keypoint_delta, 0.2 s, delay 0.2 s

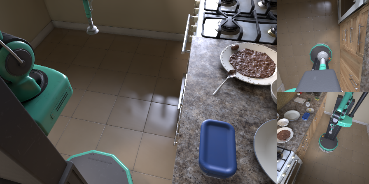R -188 429 676, 0 100 0, 97 0 -24, 40. Camera 1061, -3 76 65, 100 4 0

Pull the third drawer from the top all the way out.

R500539500
